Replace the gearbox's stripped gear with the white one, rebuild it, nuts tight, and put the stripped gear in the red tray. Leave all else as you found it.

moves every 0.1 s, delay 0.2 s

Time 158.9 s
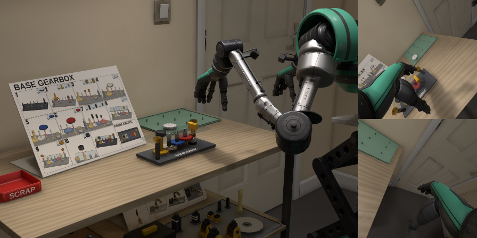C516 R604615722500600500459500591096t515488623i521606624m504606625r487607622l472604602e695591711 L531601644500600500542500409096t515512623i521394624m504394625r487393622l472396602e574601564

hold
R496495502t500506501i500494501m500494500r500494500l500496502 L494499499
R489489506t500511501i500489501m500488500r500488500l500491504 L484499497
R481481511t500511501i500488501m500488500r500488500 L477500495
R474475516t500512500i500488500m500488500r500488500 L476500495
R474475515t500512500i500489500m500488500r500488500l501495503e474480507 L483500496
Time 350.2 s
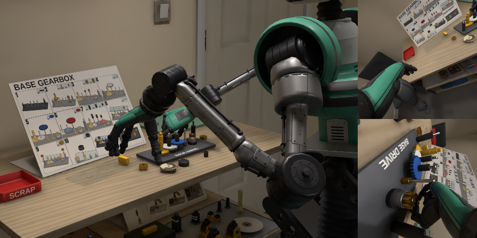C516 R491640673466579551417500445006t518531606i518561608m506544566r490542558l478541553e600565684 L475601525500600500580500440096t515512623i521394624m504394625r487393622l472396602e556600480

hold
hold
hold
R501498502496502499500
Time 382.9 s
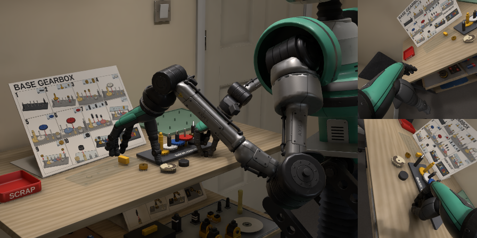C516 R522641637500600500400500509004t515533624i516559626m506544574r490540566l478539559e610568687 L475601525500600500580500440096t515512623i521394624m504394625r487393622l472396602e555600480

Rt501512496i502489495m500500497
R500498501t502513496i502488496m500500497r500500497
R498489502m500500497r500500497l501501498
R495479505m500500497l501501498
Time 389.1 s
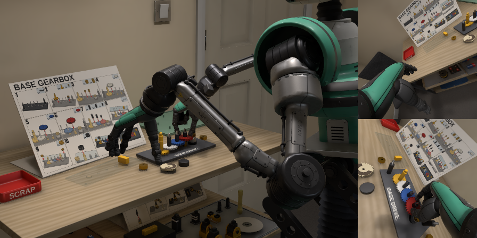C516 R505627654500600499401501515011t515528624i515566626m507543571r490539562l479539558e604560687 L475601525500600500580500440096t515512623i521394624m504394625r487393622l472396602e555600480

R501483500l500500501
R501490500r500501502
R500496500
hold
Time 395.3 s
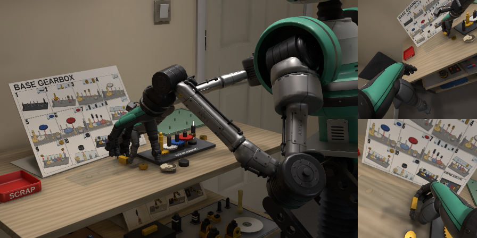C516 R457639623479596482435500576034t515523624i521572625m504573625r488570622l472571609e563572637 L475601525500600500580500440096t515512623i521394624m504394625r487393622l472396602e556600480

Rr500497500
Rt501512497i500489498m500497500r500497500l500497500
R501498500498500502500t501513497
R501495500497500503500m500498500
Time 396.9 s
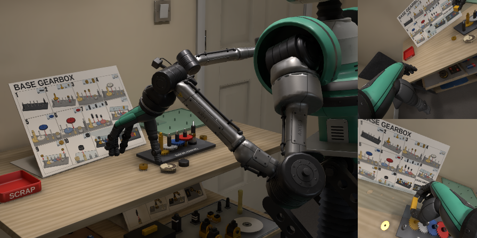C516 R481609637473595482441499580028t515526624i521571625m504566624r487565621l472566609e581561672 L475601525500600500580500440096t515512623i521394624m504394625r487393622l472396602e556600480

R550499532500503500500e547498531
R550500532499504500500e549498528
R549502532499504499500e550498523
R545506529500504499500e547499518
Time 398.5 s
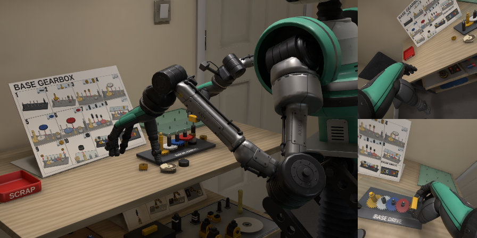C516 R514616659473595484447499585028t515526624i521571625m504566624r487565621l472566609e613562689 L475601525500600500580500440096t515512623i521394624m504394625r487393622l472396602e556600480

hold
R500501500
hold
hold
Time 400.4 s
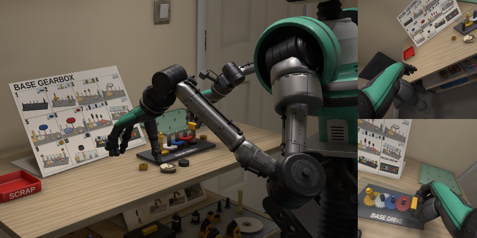C516 R514622659472595484447498585027t515526624i521571626m504565624r487565621l472565609e613565688 L475601525500600500580500440096t515512623i521394624m504394625r487393622l472396602e556600480

Rt501504499i500496499
Rt500499500i500501500m500501500l500501500
Rt500499500m500502500r500502500l500502500
Rt500498500i500502500m500503500r500503500l500503500
Rt500498500i500502500m500503500r500504500l500503500
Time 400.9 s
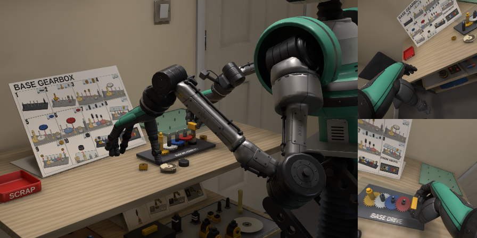C516 R514622659472595484447498585030t515524624i521573626m504566624r487565621l472566609e613565688 L475601525500600500580500440096t515512623i521394624m504394625r487393622l472396602e556600480

Rt500494500i500505500m500507501r500509500l500507500
Rt500492500i500507500m500510501r501511500l500513500
Ri500504500m500509501r501514500
Rr501513500
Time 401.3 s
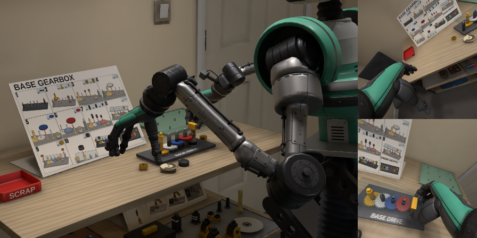C516 R514622659472595484447498585041t515519624i521578626m504573625r487573621l472574609e613565688 L475601525500600500580500440096t515512623i521394624m504394625r487393622l472396602e556600480

Rm500503500r500505500
Rl500501500
R499499501r499503501
R500495501
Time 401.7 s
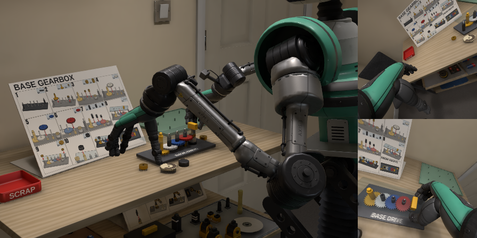C516 R514622658472595484447498585049t515515624i521579626m504579625r488580621l472581609e613565688 L475601525500600500580500440096t515512623i521394624m504394625r487393622l472396602e556600480

R500490501r499503501e500493502
R500488501e500492502
R500489500r500498500
R500493499
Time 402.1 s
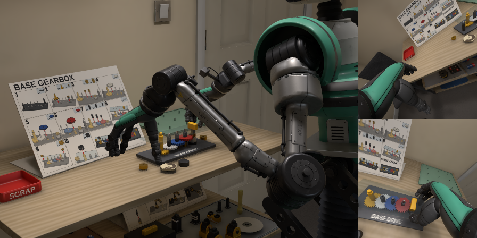C516 R514618659472595484447498585049t515515624i521579626m504579625r487582622l472581609e613563689 L475601525500600500580500440096t515512623i521394624m504394625r487393622l472396602e555600480

hold
R500499500r500499500
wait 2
Rt500497501i499504501m500495499r500498499
Rt500489501i497512501m500483489r501485494l501494500
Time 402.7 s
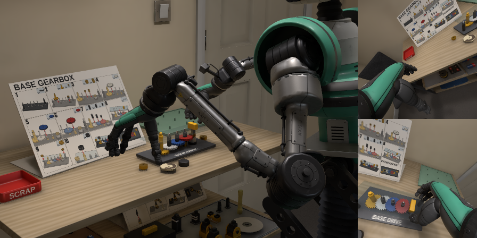C516 R514617659472595484447499585049t515515624i521579626m504579625r487580622l472581609e613563689 L475601525500600500580500440096t515512623i521394624m504394625r487393622l472396602e555600480

Rt500480500i495521499m501470471r502466477l504474493
Rt500477498i495521497m502470457r502464458l507459473
Rt500483498m502484464r500478456l505466457
Ri498506498m501494479r500492471l503485462
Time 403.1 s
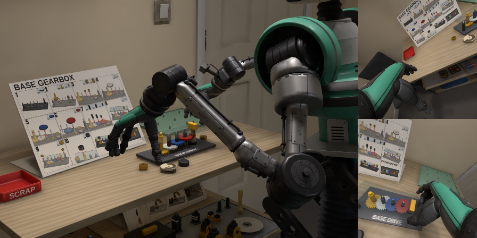C516 R514617659472595484447499585065t515493624i516602625m505546589r488542590l478546593e613563689 L475601525500600500580500440096t515512623i521394624m504394625r487393622l472396602e555600480

Rm501499492r501499489l500498477
Ri500501500m500499496r501500497
Rm500500498r501500498l500500496
Rr500500498
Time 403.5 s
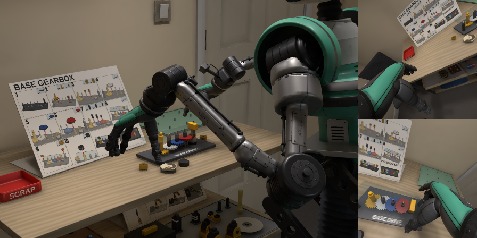C516 R514617659472595484447499585071t515488623i515605624m506543575r490540570l478539562e613563689 L475601525500600500580500440096t515512623i521394624m504394625r487393622l472396602e555600480

R501498501500499500500t501504501i500490502r500500496
R502492504501497499500t501509502i500489502
R503489510503493497500t500511501i500489501
R505491516506488495500t500513500i500490500
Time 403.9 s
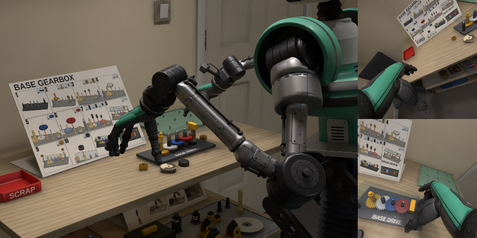C516 R514616659473595484446498584063t515492624i515597626m506543574r490540567l478539560e614562689 L475601525500600500580500440096t515512623i521394624m504394625r487393622l472396602e555600480

R507496520507484494500t500510500i500489500
R509499521507483493500t500511500i500489500
R508499522507483493500t500512500i500489500
R508500521507483493500t500511500i500489500
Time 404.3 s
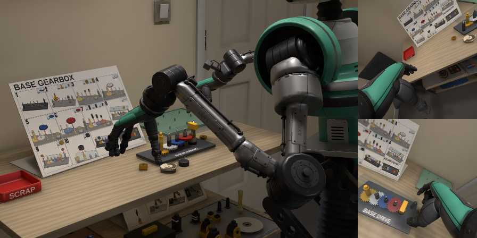C516 R517614667484598488430497571043t515506625i515584626m506543574r490540566l478539560e620558691 L475601525500600500580500440096t515512623i521394624m504394625r487393622l472396602e555600480

R507502519507483493500t500510500i500495500e510490502
R506504516507483494500t500498500e508490502
R505509515507485495500t500502499i500494499m500500499l501500499e505495501
R506518514505489496500t500499500i500498500m500501500
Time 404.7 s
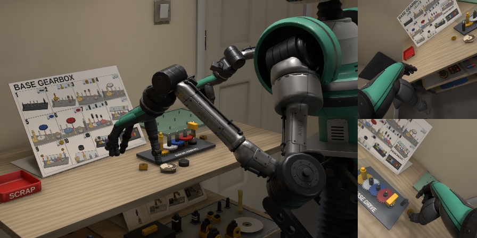C516 R520615675495600496414498552028t515517625i515576626m506543574r490540566l478539560e624554692 L475601525500600500580500440096t515512623i521394624m504394625r487393622l472396602e556600480

R505525512503494497500t500505500m500501500
R503533507501498499500t500503500i500497500m500500501
R501536503t500510498i500490498m500500498r500500498l500500498
R500534500t500501500i500499500m500499500r500500501l500500501
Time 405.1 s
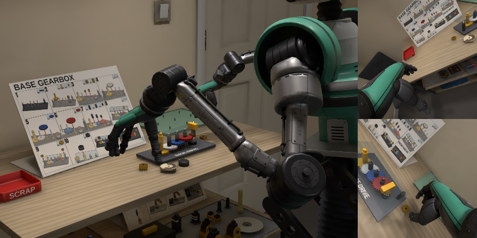C516 R523624680500600500409500542025t515519625i515573626m506544574r490540566l479539559e625557692 L475601525500600500580500440096t515512623i521394624m504394625r487393622l472396602e555600480

R500525499i500504500r500500501l500500501
R501513500t500497501m500500501r500500501
hold
R500500500
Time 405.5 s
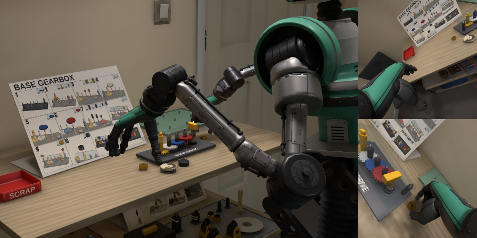C516 R523635680500600500409500542023t515520624i516573625m506543574r490540566l479539560e624561691 L475601525500600500580500440096t515512623i521394624m504394625r487393622l472396602e555600480

hold
R500502500
R500506500
R500511500
R500512500
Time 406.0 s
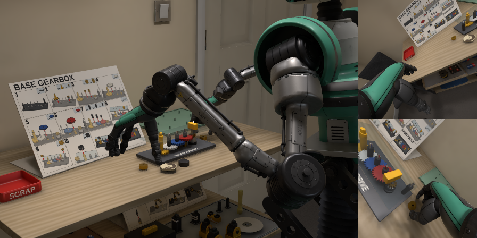C516 R523636680500600500409500542023t515520624i516574625m506544574r490540566l479539560e624562691 L475601525500600500580500440096t515512623i521394624m504394625r487393622l472396602e555600480

R500510500e496501499
hold
hold
hold
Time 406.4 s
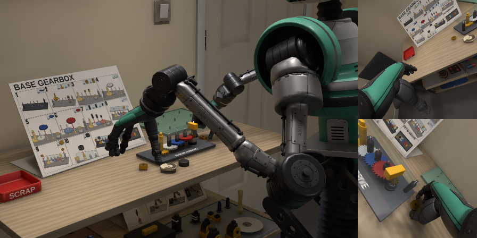C516 R523640680500600500409500542023t515520624i516574625m506544574r490540566l479539560e622563690 L475601525500600500580500440096t515512623i521394624m504394625r487393622l472396602e556600480

Rt500506500i500497500
Ri500496500
R500500500t500506500
Rt500505500i500496500
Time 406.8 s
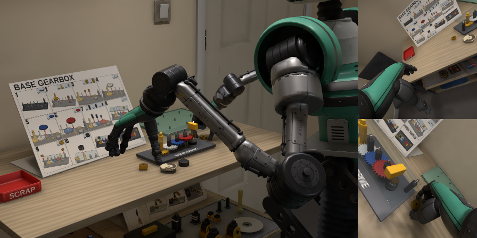C516 R523640680500600500409500542019t515524625i516571625m506544574r490540566l479539560e622563690 L475601525500600500580500440096t515512623i521394624m504394625r487393622l472396602e556600480

Rt499504500i499496500
Rt499504500i499496500
Rt500505500i500496500
Rt500502499i500498499
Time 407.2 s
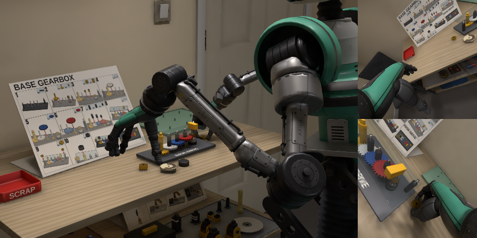C516 R523640680500600500409500542012t515529625i515568625m506544574r490540566l479539560e622563690 L475601525500600500580500440096t515512623i521394624m504394625r487393622l472396602e556600480

Rt501509497i501491498m500500498r500500498l500500498
Rt502516494i503484495m500500497r500500497
R500494500t502520493i503481494m500500497r500500497l501500497
R500481500t502519494i503481494m500500497r500500497l501501497
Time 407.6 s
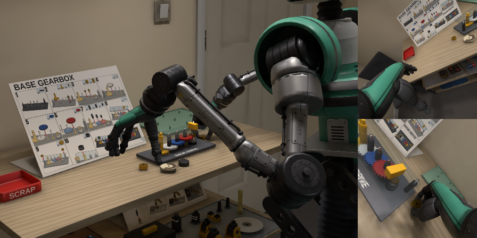C516 R523641680500600500409500542010t515530624i515566625m506544572r490540564l479539558e622563690 L475601525500600500580500440096t515512623i521394624m504394625r487393622l472396602e556600480

R500465501m500500497r500500497
R500451500m500500497r500500497l500500498
R499446499500499499500m500500497r500500497l500500498
R497451496500496499500e502480503
